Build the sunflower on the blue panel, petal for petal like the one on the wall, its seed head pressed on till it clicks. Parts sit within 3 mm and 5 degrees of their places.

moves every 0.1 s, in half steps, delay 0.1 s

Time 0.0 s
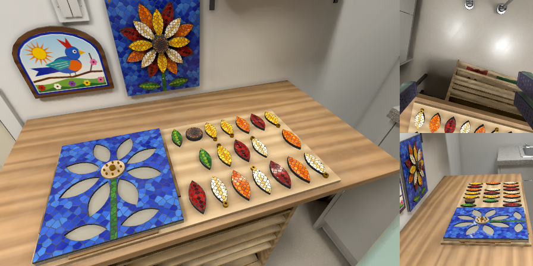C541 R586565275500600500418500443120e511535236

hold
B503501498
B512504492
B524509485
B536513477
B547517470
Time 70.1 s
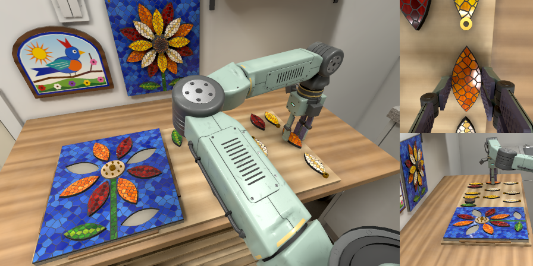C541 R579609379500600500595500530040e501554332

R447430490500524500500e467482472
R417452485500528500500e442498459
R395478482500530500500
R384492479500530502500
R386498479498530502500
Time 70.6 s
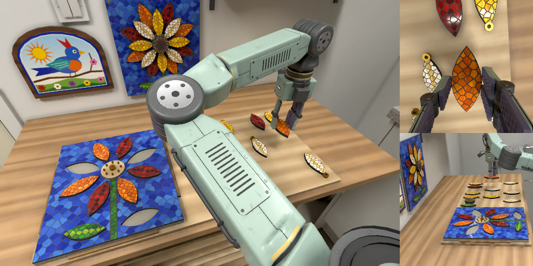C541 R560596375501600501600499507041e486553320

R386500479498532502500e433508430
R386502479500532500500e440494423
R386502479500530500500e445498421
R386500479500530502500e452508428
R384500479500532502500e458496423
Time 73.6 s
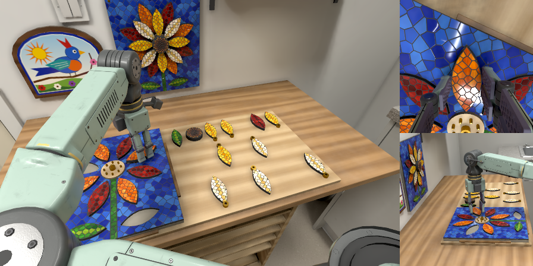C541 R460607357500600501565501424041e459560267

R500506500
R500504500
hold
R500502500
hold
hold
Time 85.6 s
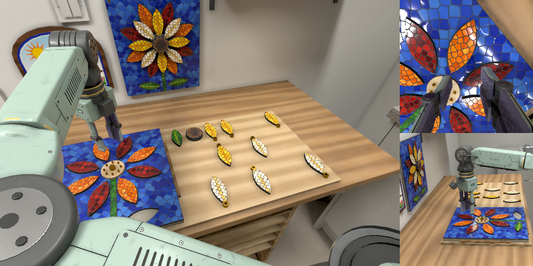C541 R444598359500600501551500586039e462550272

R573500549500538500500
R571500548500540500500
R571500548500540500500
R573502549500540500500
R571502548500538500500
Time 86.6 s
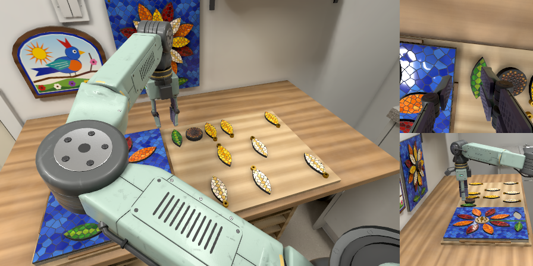C541 R479600383500600500594500534039e469553295

R517534512
R506522505502504500500
R502510500
hold
hold
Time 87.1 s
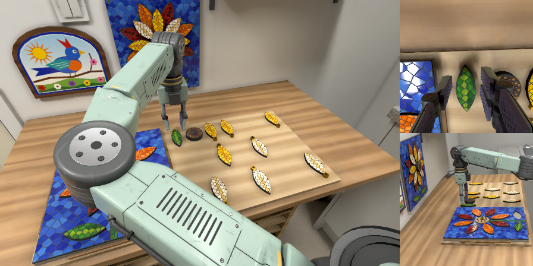C541 R483606385500600500596500526039e468555297

hold
R497502506
R495504509500496500500
R494508513500494500500
R494510513500494500500
R497516510
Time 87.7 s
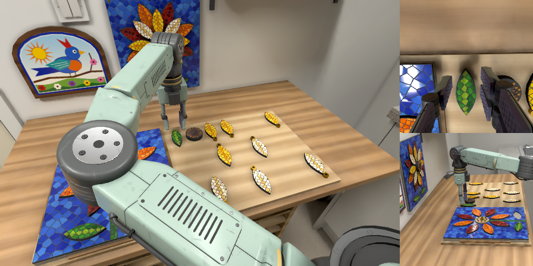C541 R482607387500600500596500529039e469556299

R498520504
R498520502
R498514500
R500508496
R503506488
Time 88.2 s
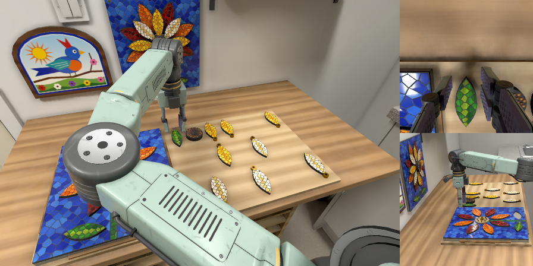C541 R481611388500600500595500530039e469558299

R506502479
R509500473
R509500471
R509500471
R507500477
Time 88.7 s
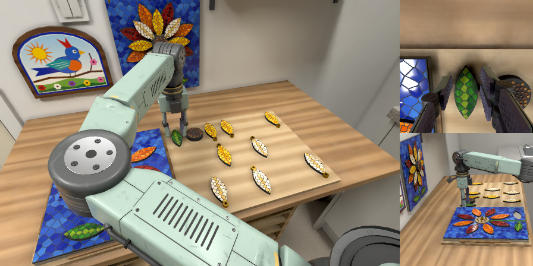C541 R483612382500600501595500530039e466557293

R504500482
R503500492
hold
hold
R500500500498500500487
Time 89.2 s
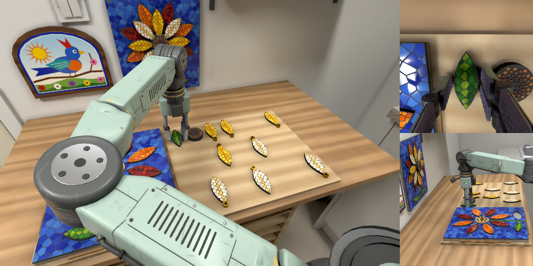C541 R484612380500600500595500530039e465557291

hold
hold
hold
R500498500
R500486500
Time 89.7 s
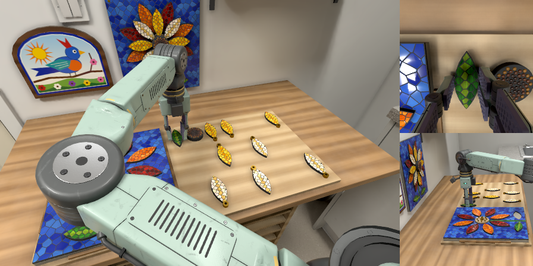C541 R484612380500600500595500530033e466557292

R500470498500502500504
R499454494500512500500
R498446486500522500500
R493446469500532500500
R490456451500536500500
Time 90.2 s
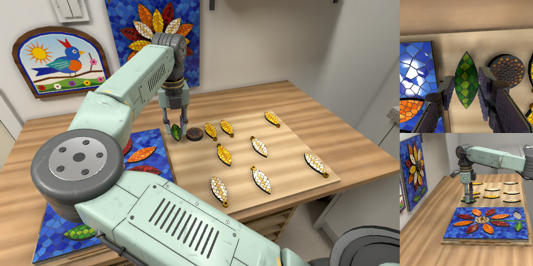C541 R484602377500600500598500519033e466552289

R487474438500538500500
R486486432500538500500
R486496430498536498500
R484498426498538498500
R486500428498538500500
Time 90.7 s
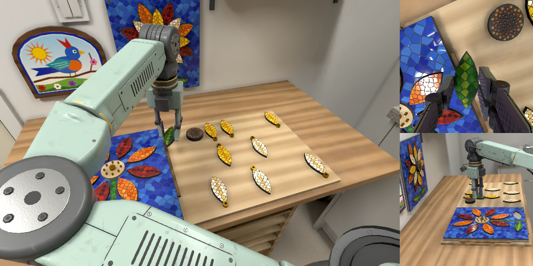C541 R480597361500600501599500486033e461553272

R486500430498538500500
R486500430498538500500
R484500428498538500500e501490424
R484500428498536500500e505486422
R484500428498538500500
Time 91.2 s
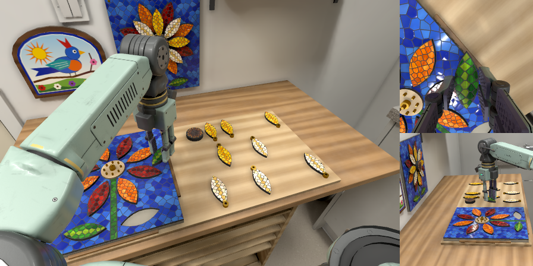C541 R476597342500600500589500454033e460553253

R484500428500538500500e504510426
R484502430500538500500e513494421
R486500428498538500500e517492425
R486500430498536498500e516504429
R486506430498538500500e520502426
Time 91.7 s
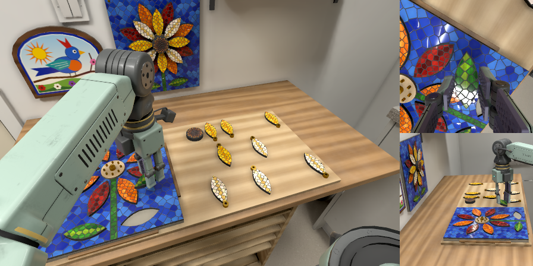C541 R473597324500600500568500427033e463554234

R486514432500536500500e524502428
R490520445498532500500e516514443
R491528459498526500500e509528459
R495528477498518500500e502524478
R497526488
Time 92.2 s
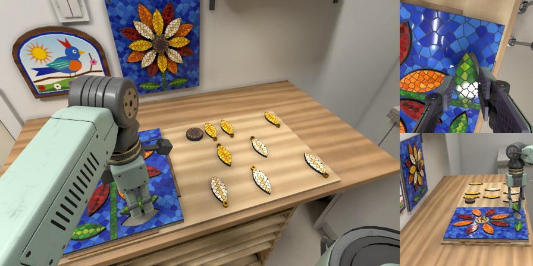C541 R470602310500600500545500411033e467558221

R500514496500502500500
hold
hold
hold
R500502500
R498506502
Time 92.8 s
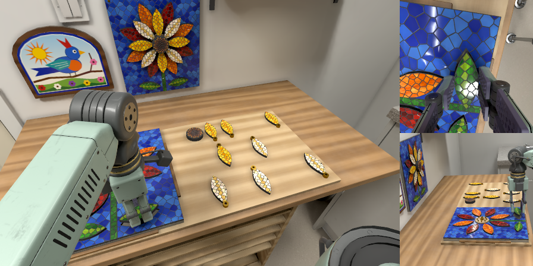C541 R470604309500600500543500410033e467559220

R500510502498500500500
R500510500
R500510500
R500510500
R500508500
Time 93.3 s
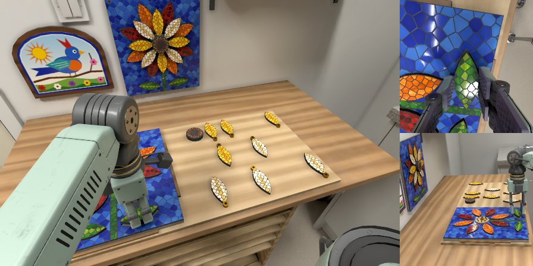C541 R470607309500600499543499410033e466560220

R500506500
R500504500
R500504500
hold
hold
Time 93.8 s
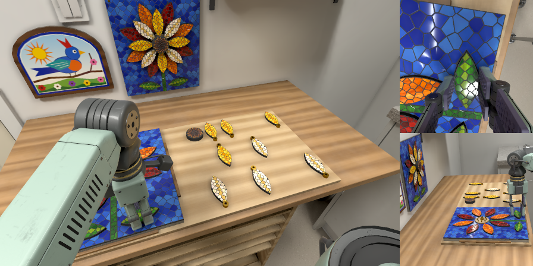C541 R470608309500600499543499410033e466561220

R500500500
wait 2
R500500500500500500510
R500500500500500500504
R500492500
R500476500500498500500
R515460506500490500500
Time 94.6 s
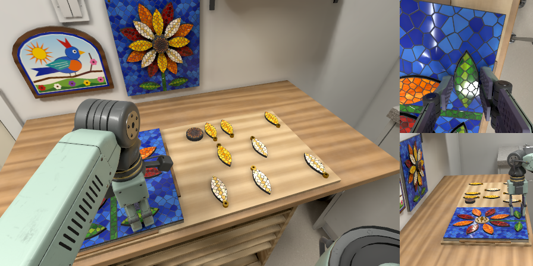C541 R470607309500600499543499410037e466560220

R544452517500478500500
R575458529500470500515
R594476537500466500500
R606492540500464500500
R610498541500464498500e492462568
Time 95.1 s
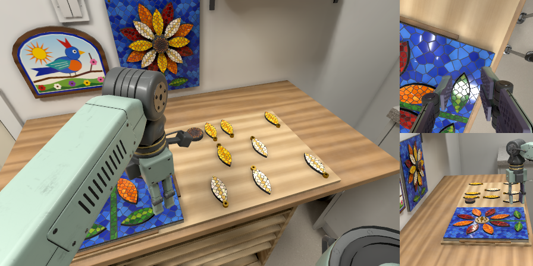C541 R486598315500600499562500422045e466547230

R612500541500464498500e487478581
R610502543502462498500e481498596
R614502543500462498500e481504611
R610500543500462498500e491500618
R612500543500462500500e500498627
